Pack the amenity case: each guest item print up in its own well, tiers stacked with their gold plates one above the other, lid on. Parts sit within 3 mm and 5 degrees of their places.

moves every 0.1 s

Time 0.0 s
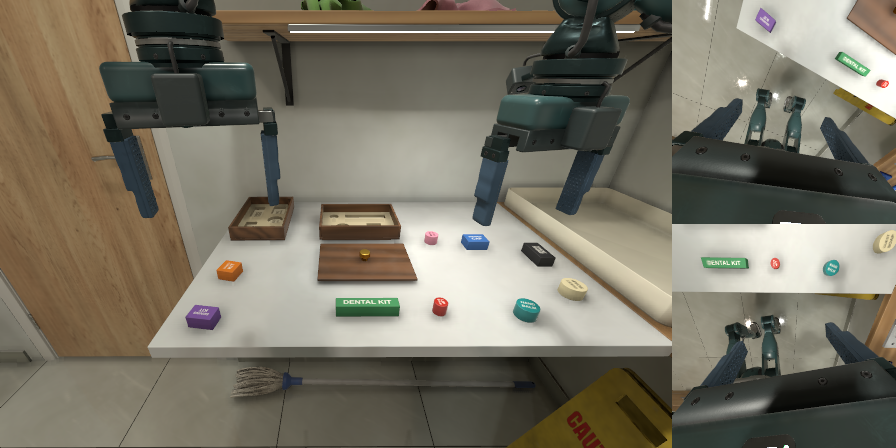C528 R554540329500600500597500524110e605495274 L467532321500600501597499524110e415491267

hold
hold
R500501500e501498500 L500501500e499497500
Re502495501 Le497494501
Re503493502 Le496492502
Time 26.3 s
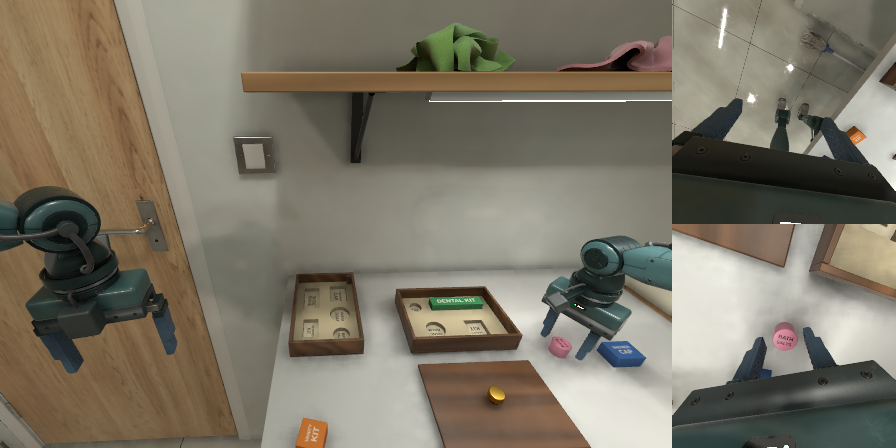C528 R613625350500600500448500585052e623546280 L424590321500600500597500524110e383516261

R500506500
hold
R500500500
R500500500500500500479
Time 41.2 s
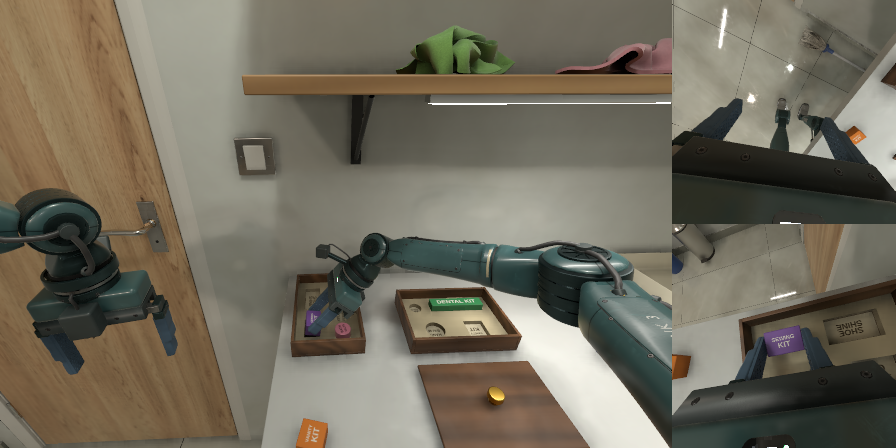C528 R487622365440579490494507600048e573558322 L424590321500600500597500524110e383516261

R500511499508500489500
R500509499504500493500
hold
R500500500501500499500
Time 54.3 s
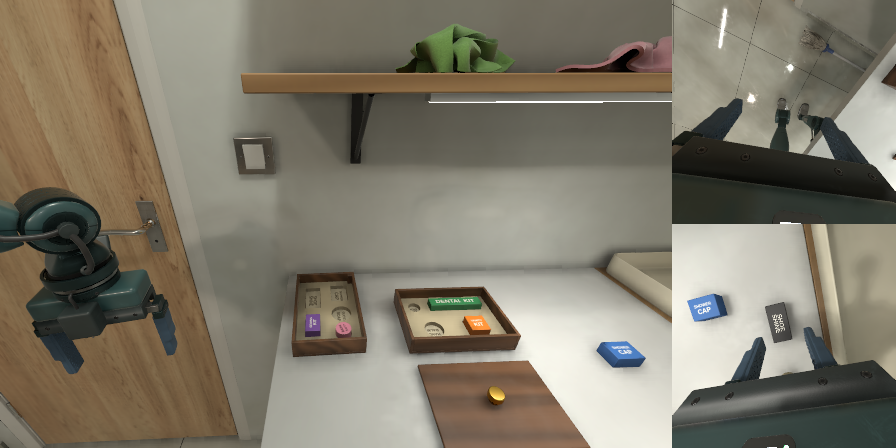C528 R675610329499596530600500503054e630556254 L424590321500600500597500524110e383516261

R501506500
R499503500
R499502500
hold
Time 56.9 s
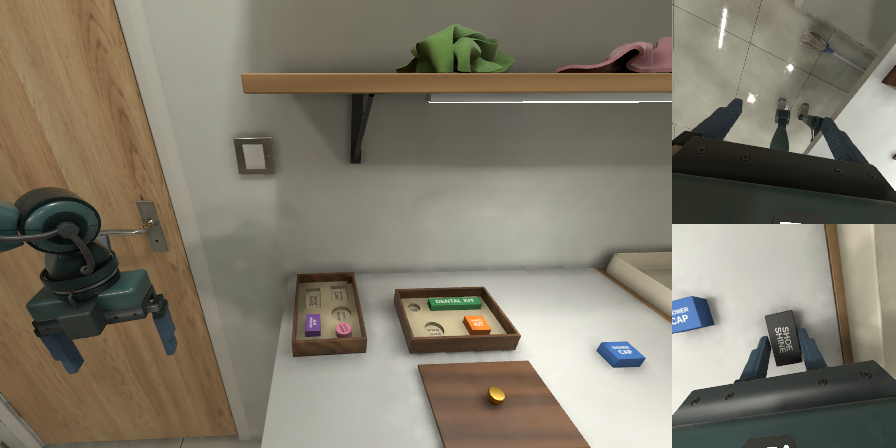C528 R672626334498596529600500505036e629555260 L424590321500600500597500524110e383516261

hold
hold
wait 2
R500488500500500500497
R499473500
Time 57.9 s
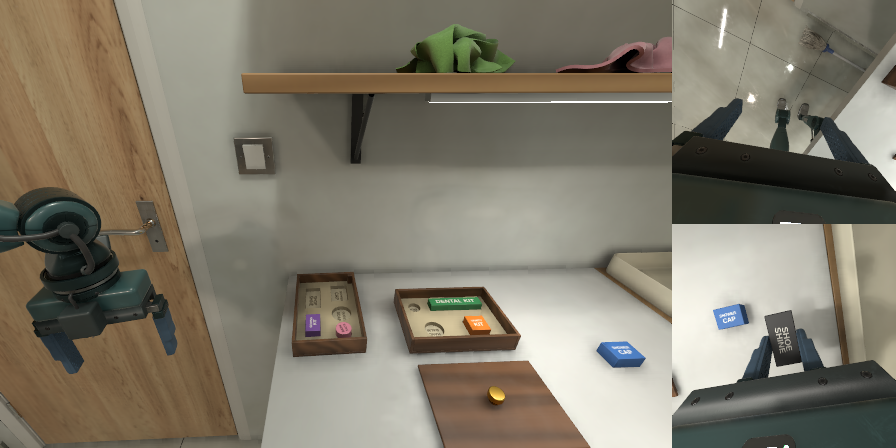C528 R663607336499596529600500505035e630555255 L424590321500600500597500524110e383516261

R448495516501500501500
R446499516501500501497
R446501515
R445500516500499501500
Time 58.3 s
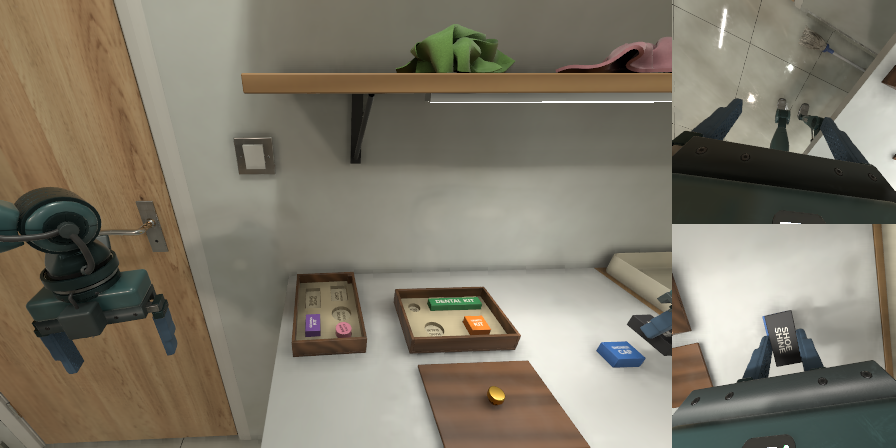C528 R640606343499595530600500504035e630555253 L424590321500600500597500524110e383516261

R445500516
R446501515
R446500515
R447500515
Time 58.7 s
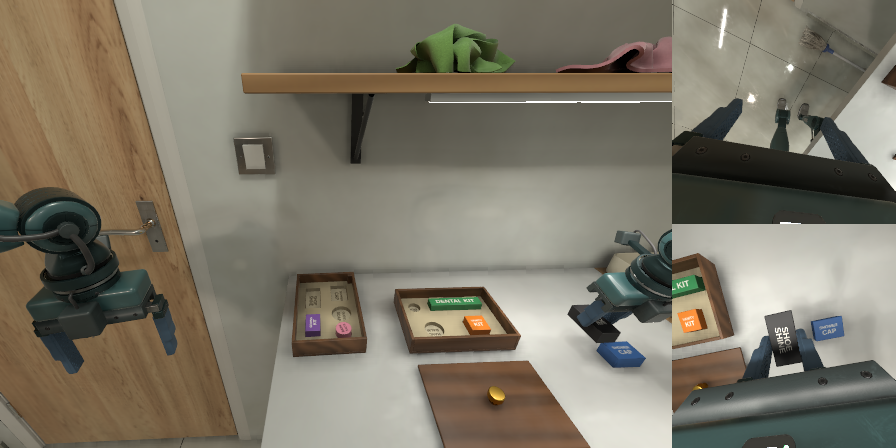C528 R617606350499596529600499505035e630552259 L424590321500600500597500524110e383516261

R446500516500499501500
R446500516
R446500515
R446500515500500501500
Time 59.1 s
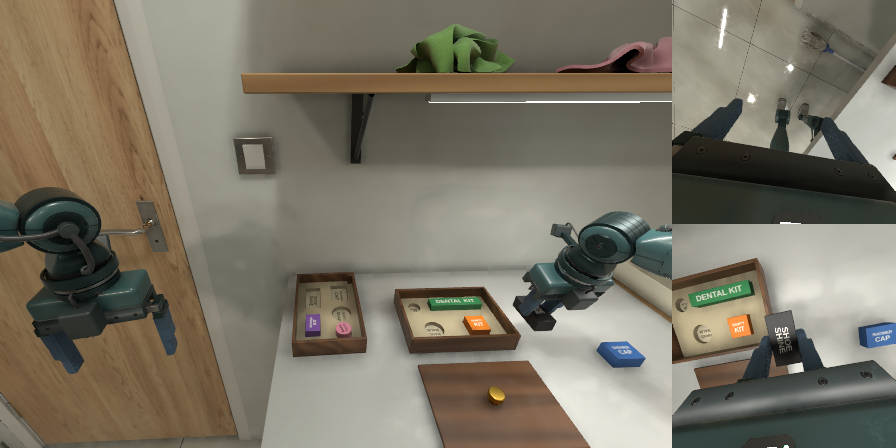C528 R593606357499596529600499505035e627547272 L424590321500600500597500524110e383516261

R446499515e485486535
R446499515e482483537
R446499515
R447500515500499501500
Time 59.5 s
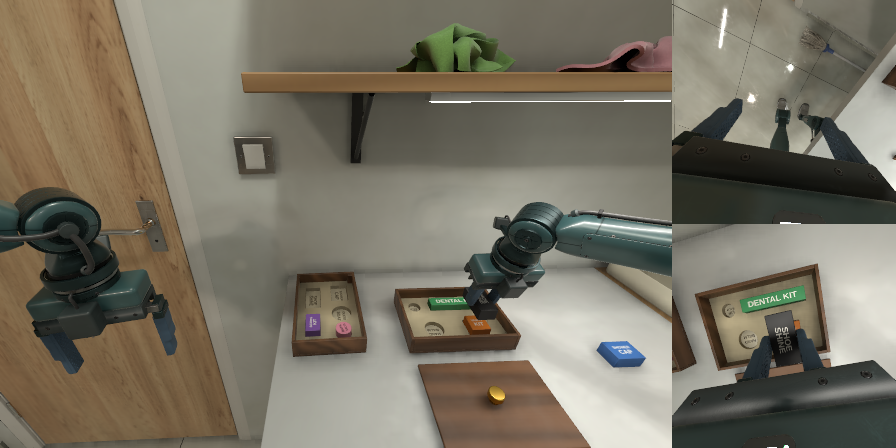C528 R570606363499596529600499505035e619540288 L424590321500600500597500524110e383516261

R447500514
R447500514
R446500515e465490535
R446500515e462491533
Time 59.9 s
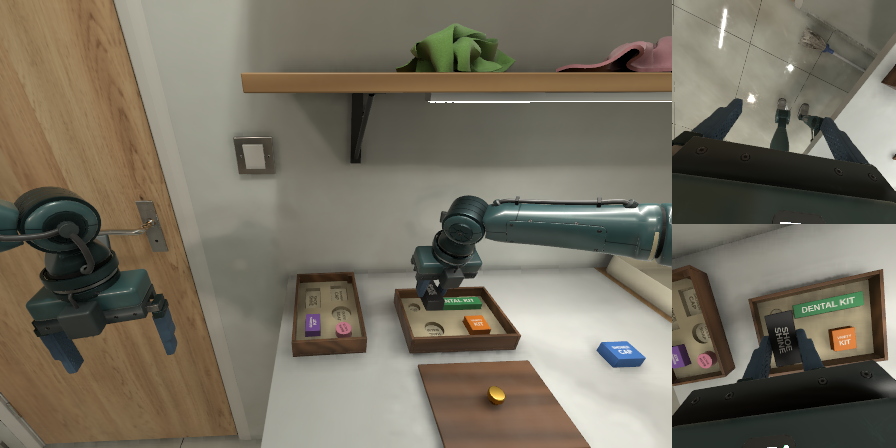C528 R547606370499596530600499505035e605536305 L424590321500600500597500524110e383516261

R447500514e460494530
R447500514500500501500e457496528
R447499515
R447499515
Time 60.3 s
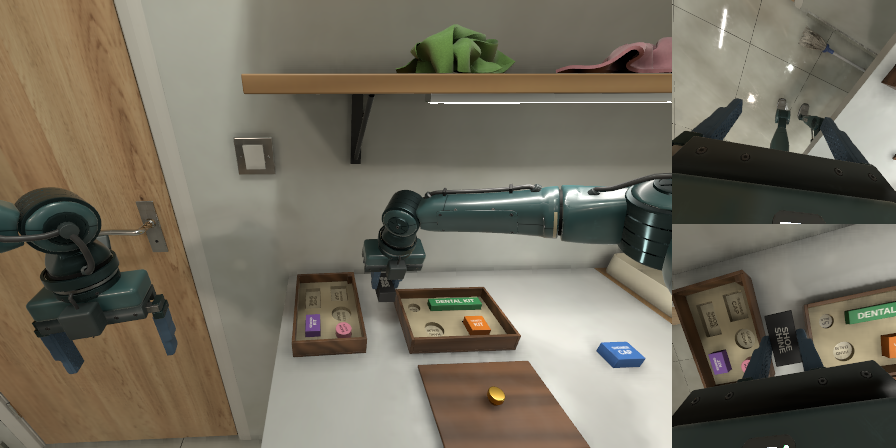C528 R524606377499596529600500505035e586535317 L424590321500600500597500524110e383516261

R447500515
R447500514
R447500514e446503512
R448500515
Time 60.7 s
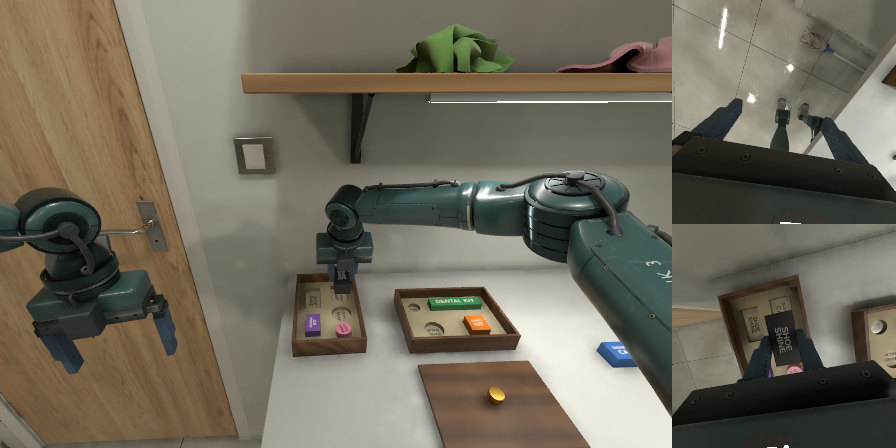C528 R501606383499596530600500505035e563536324 L424590321500600500597500524110e383516261

R450505514
R456511512500499500500
R474514508
R491514503
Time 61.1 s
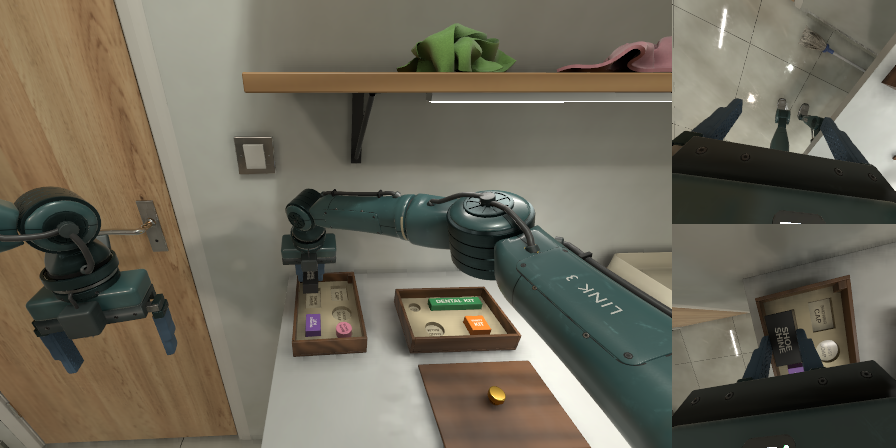C528 R485611388499596529600499506035e543543325 L424590321500600500597500524110e383516261

R501510502
R502506501
hold
R500501500
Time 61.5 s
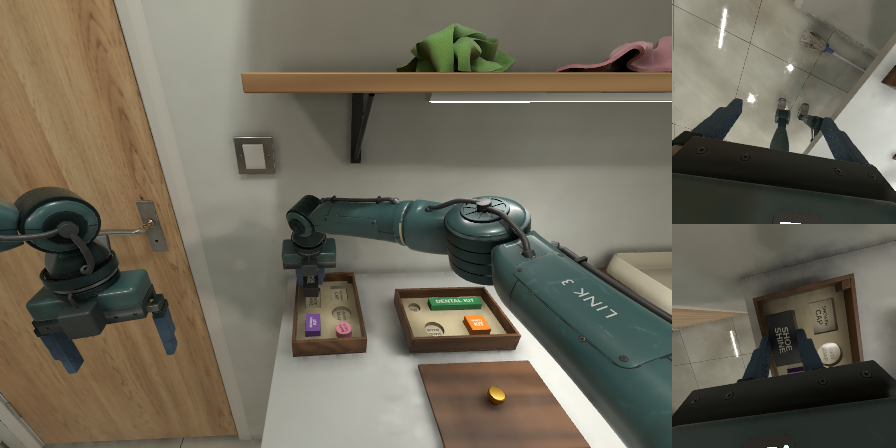C528 R485613388499595530600500506035e542544325 L424590321500600500597500524110e383516261

hold
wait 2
R502507501502500505496
R503515502504500509508
R503516502504500509500e521506502
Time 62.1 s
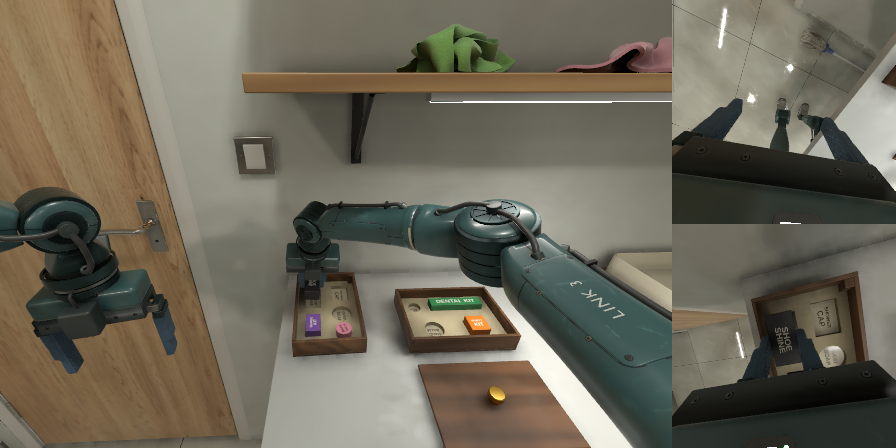C528 R486617388492594533600506506035e547546325 L424590321500600500597500524110e383516261

R501512500503500508500e516503501
R500508499502500505500
R501506499
R502504498
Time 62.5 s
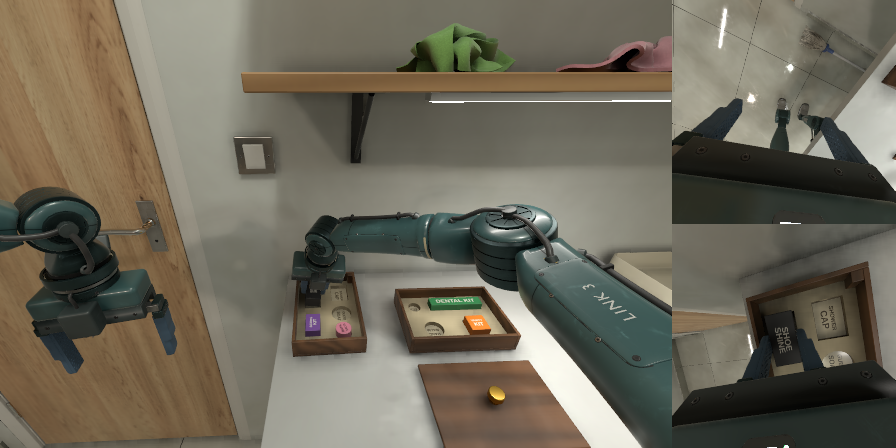C528 R487621388485592536599513506035e551547326 L424590321500600500597500524110e383516261

R503502497
R502503498498500496500
R500506500496500492500
R498508501496500490500
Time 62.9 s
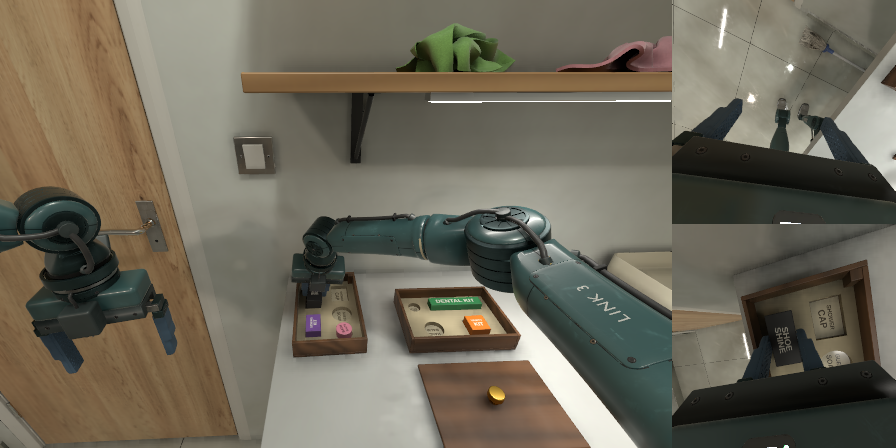C528 R487622388491594533600508506035e548548325 L424590321500600500597500524110e383516261

R498508501496500490500
R498504500497500494500
R499501500
hold
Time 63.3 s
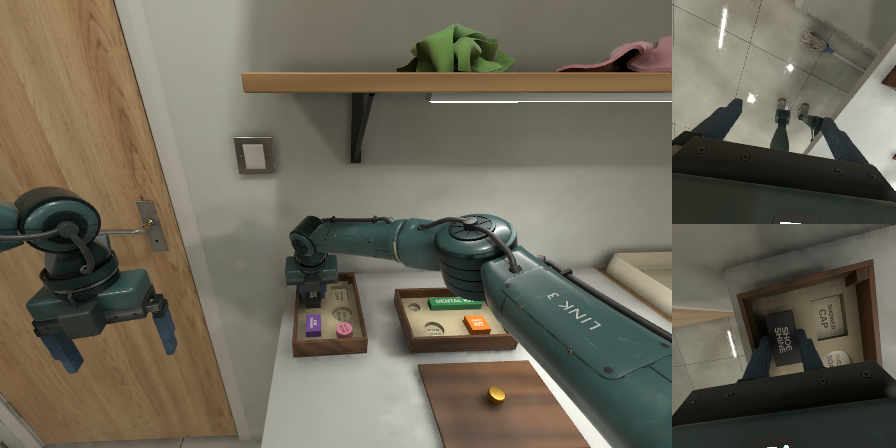C528 R486624388499596529600499506035e541550325 L424590321500600500597500524110e383516261

hold
R500501500500500500510
R500501500500500500507
hold
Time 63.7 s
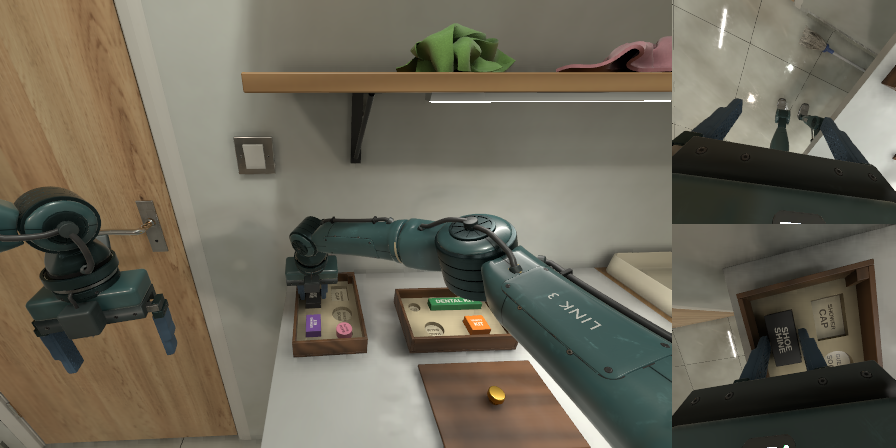C528 R486625388499596529600499506045e541550325 L424590321500600500597500524110e383516261

hold
R500491500
R500476500
R505463498500501500500
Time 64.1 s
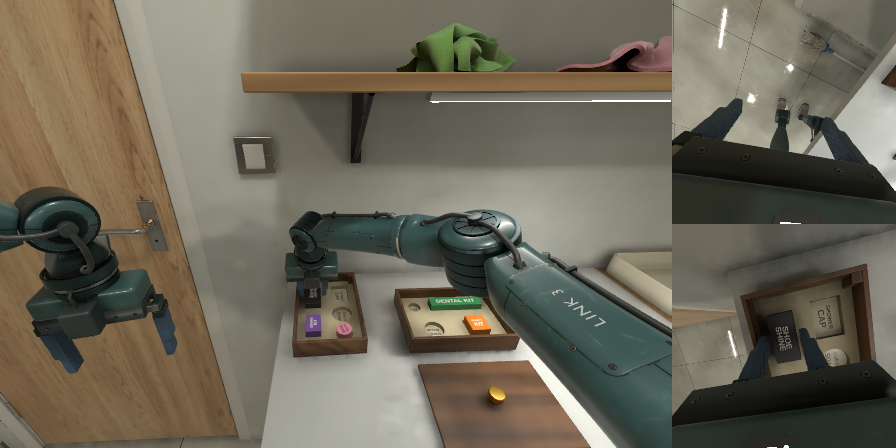C528 R487620388499596529600499506042e542548325 L424590321500600500597500524110e383516261

R514459493499503500500e521470501
R526467488498505500520
R539482483498505500500
R547495479497506500500
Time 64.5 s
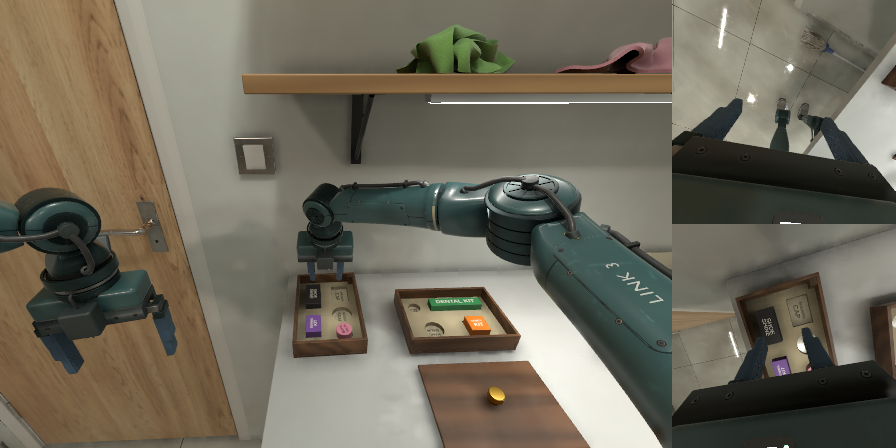C528 R497607383501596528600499500054e556537325 L424590321500600500597500524110e383516261

R550500478497506500500
R549501478497506500500e548492489
R549501479497506500500e546493486
R549501478497506500500e546497483
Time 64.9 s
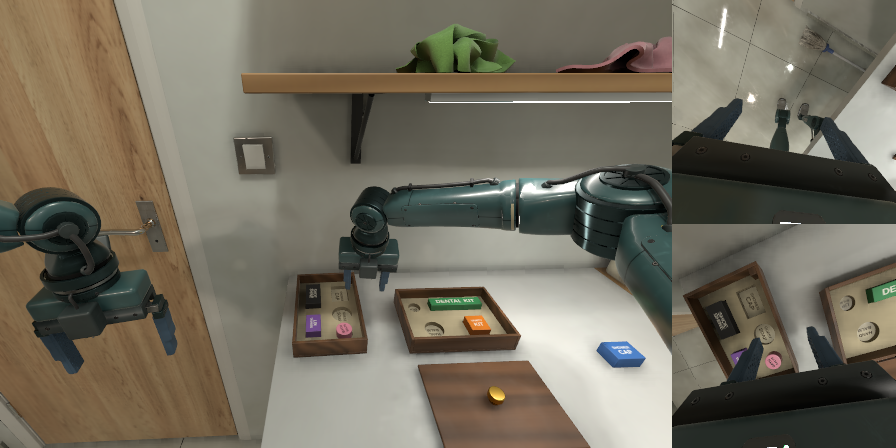C528 R519606373503597524600499491062e578534320 L424590321500600500597500524110e383516261

R550501478498506500500e545499480
R550501478498506500500e544500477
R549501478497506500500e541502475
R549501479497506500500e540504472
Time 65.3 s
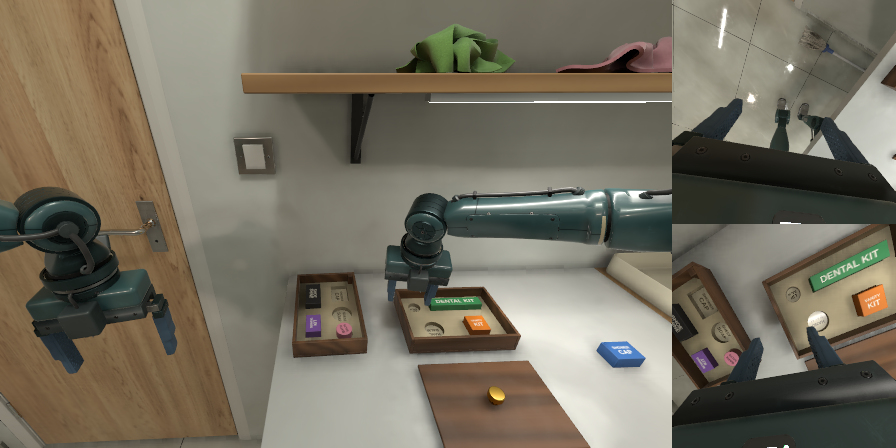C528 R540606363504598521598500482062e597534310 L424590321500600500597500524110e383516261

R549501479497506500500e539507469
R549500478498507500500e537508466
R549501478498507500500e534510464
R549501479498506500500e531511462
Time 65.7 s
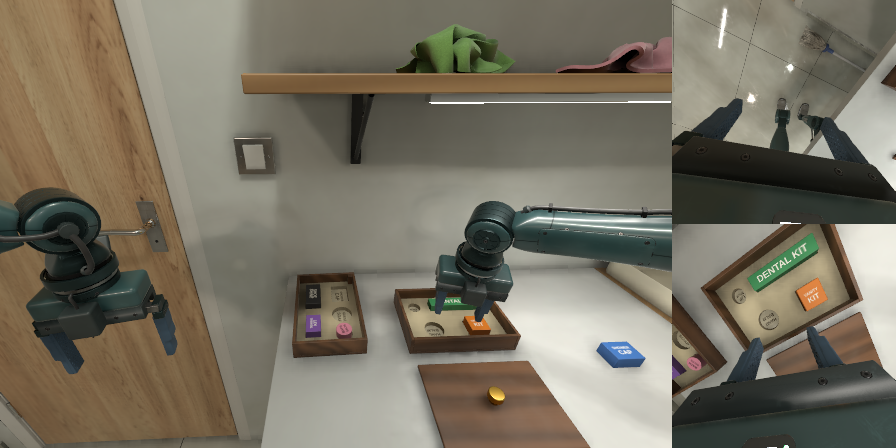C528 R561607353505598517596500472062e613538296 L424590321500600500597500524110e383516261

R550501478497506501500
R550500478497506501500
R549500478498506500500
R549500478498506500500
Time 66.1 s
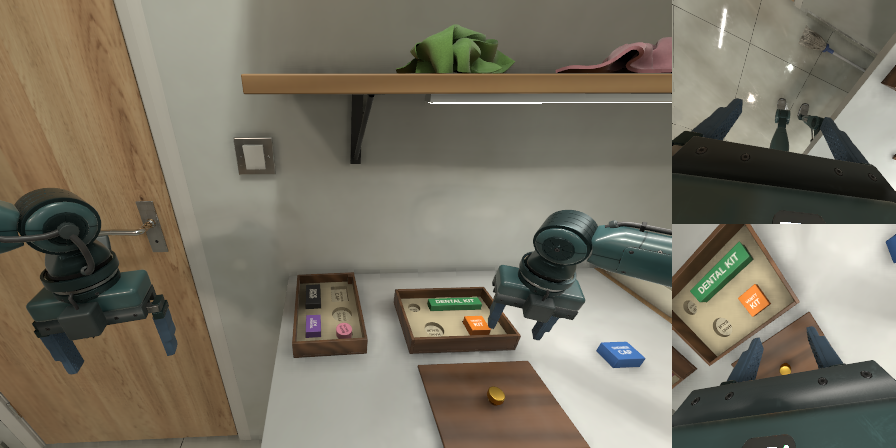C528 R583607343505599513593500464062e625545277 L424590321500600500597500524110e383516261

R549500479498506500500
R549501479498507500500
R550501478498507500500e506520463
R550500477498506501500e503520466
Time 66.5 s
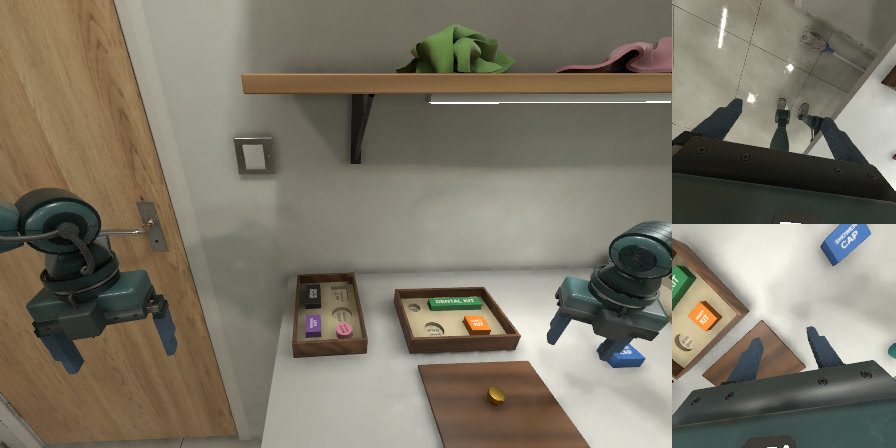C528 R604607334505599510589500455062e629553259 L424590321500600500597500524110e383516261

R549500478498506501500e501517469
R549500478498506500500e500512472
R548501478498506500500e499509475
R548501478498506501500e498509480
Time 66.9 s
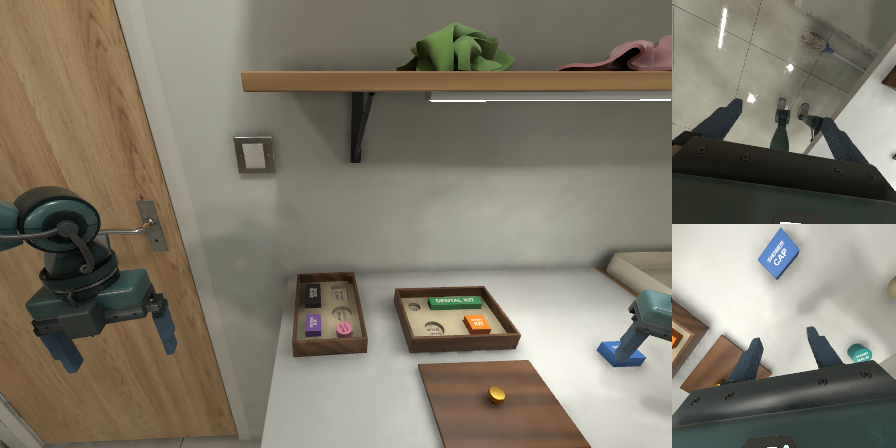C528 R625606324504600507585500447062e630559246 L424590321500600500597500524110e383516261

R549500478498506501500e498506484
R549500478498506500500e498505487
R549501477498506500500e499502491
R548501477498507501500e499501493
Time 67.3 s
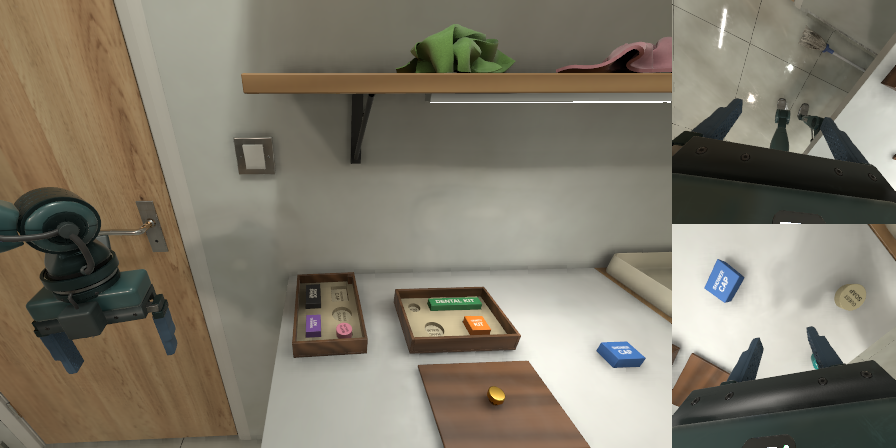C528 R646607314502600504580501440062e629561240 L424590321500600500597500524110e383516261

R548500477498507501500e500500498
R548501478498506501500
R548504479498506501500
R537507484498504500500
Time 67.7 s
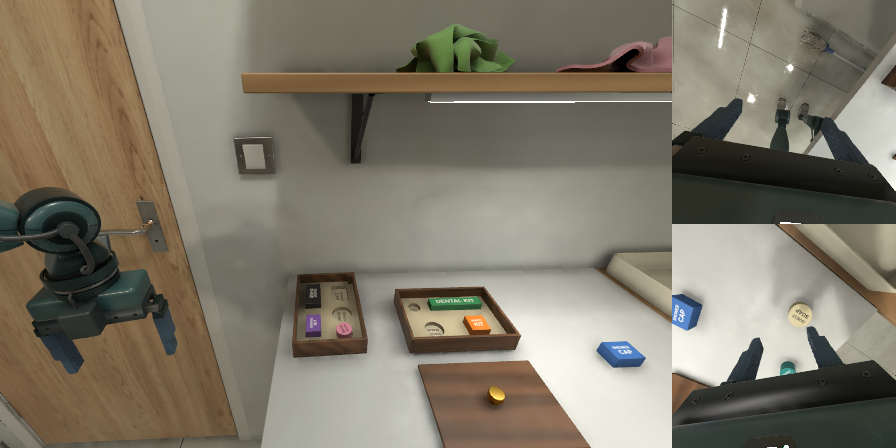C528 R667607304499600501574501432062e629560240 L424590321500600500597500524110e383516261

R520510492499502499500
R506510498
R501507501
R500504501
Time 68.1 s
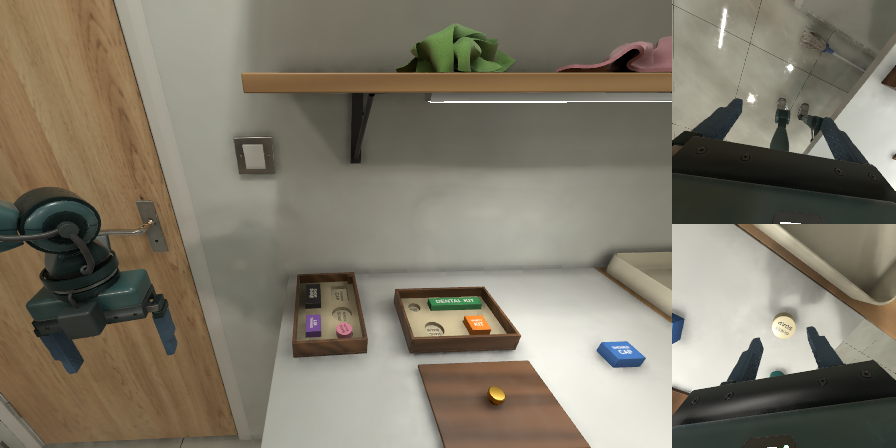C528 R672611302500600500572500431062e629560241 L424590321500600500597500524110e383516261

hold
hold
hold
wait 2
R498509499
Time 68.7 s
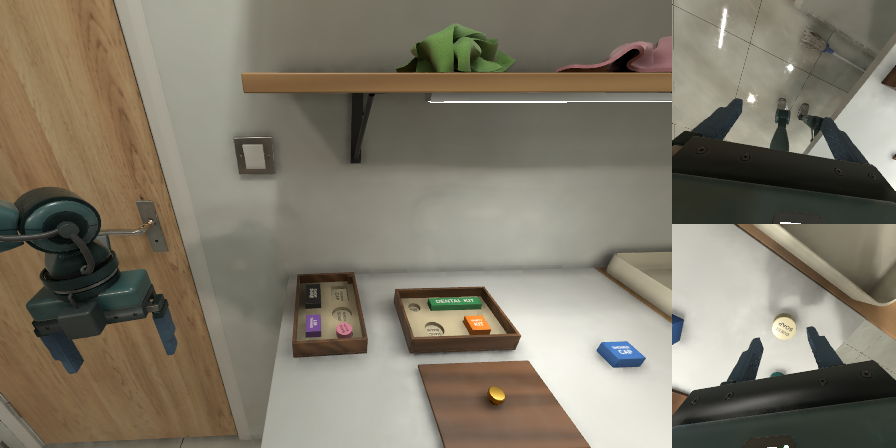C528 R672612302500600500572500431062e629560241 L424590321500600500597500524110e383516261

R497519498
R497527498e498509497
R498530498e498510499
R499523499
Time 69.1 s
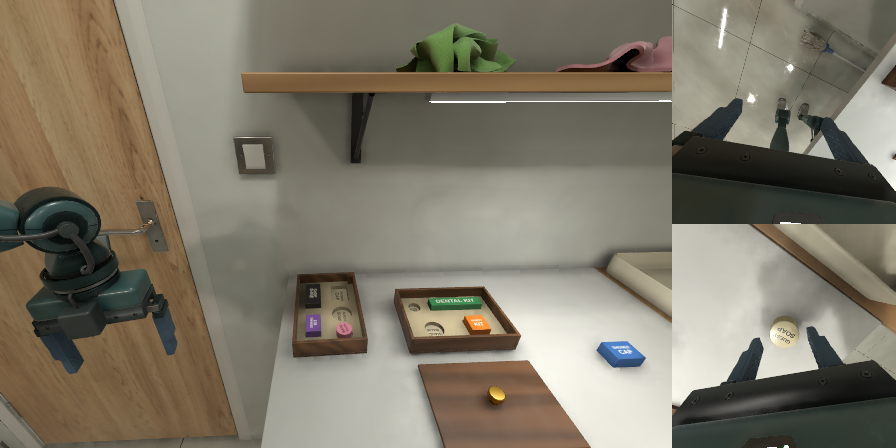C528 R671622301500600500572500431062e628563240 L424590321500600500597500524110e383516261

R500513500
R500505500
hold
hold
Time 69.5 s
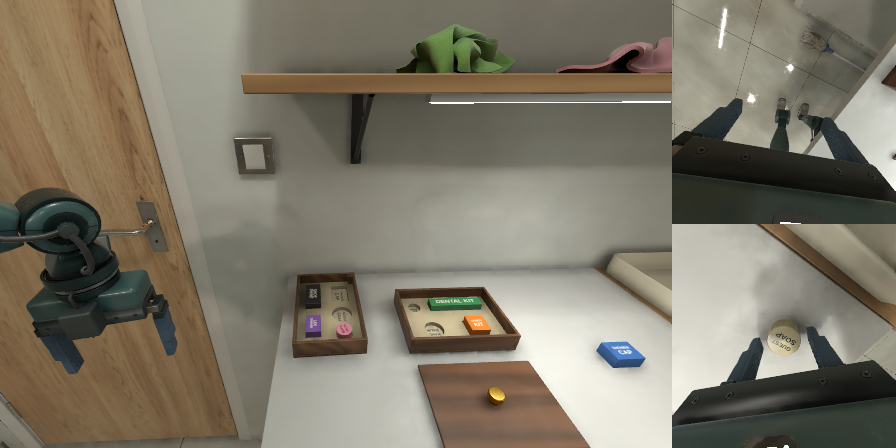C528 R671626301500600500572500431062e628563240 L424590321500600500597500524110e383516261

R500500500500500500479
R500501500
hold
hold
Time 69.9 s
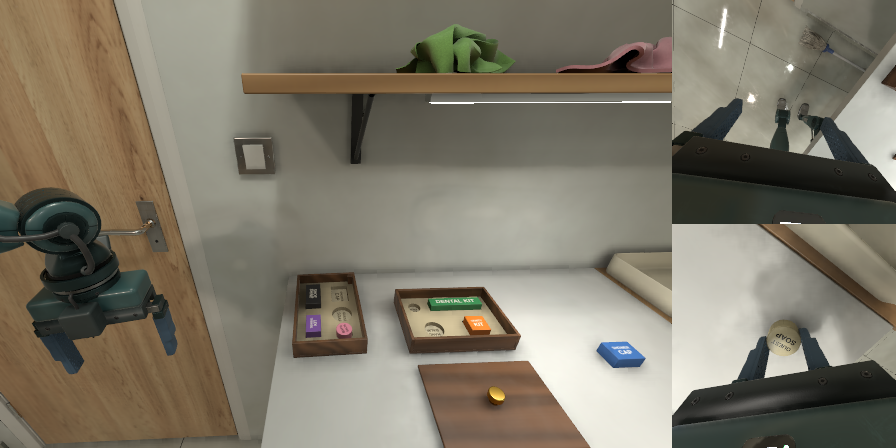C528 R671626301500600500572500431043e628563240 L424590321500600500597500524110e383516261

hold
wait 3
R500488500500500500497
R499474500
R496462501
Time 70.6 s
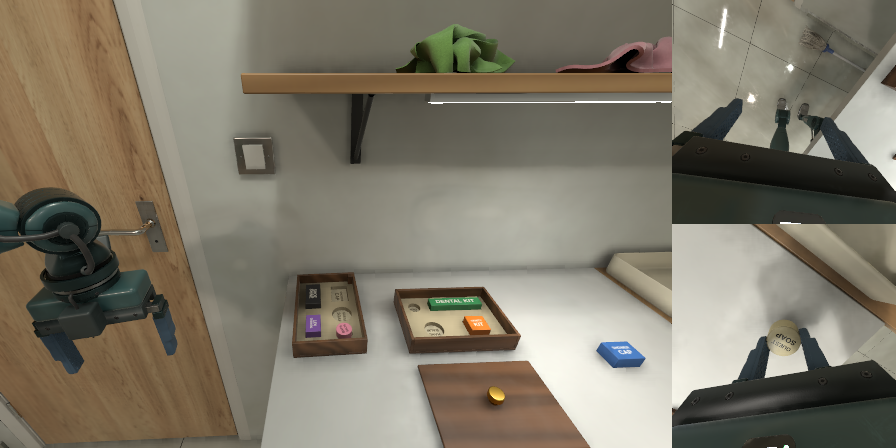C528 R671621301500600500572500431043e628562240 L424590321500600500597500524110e383516261

R491456503500501501500
R476466510500502501500
R461481517e499503498
R454492521500502500500e499505500
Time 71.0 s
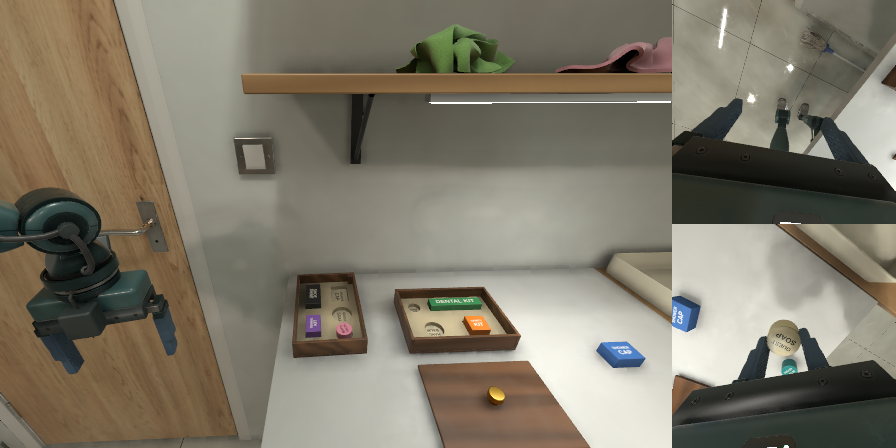C528 R661607305500600500571500430043e629561239 L424590321500600500597500524110e383516261

R452498522e500503504
R451500522500502501500
R451500522
R451500522501502501500
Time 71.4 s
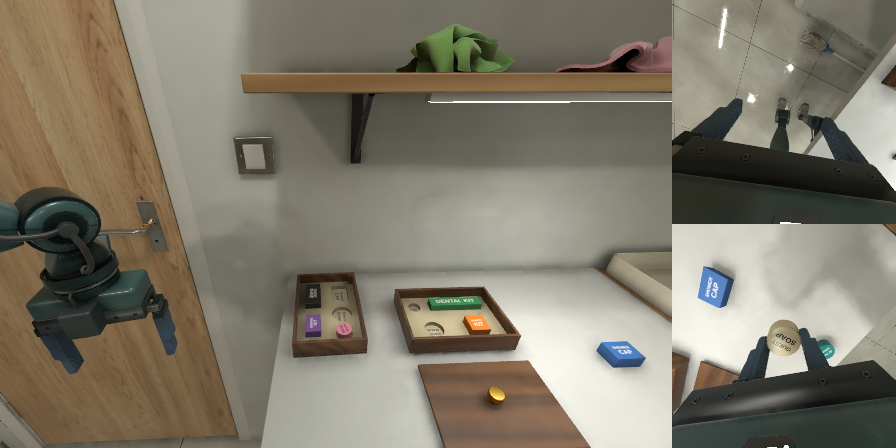C528 R640606314500600500569499428043e629560241 L424590321500600500597500524110e383516261

R450500522501502501500
R451500521500502501500e501496521
R451500521
R451500521500501501500
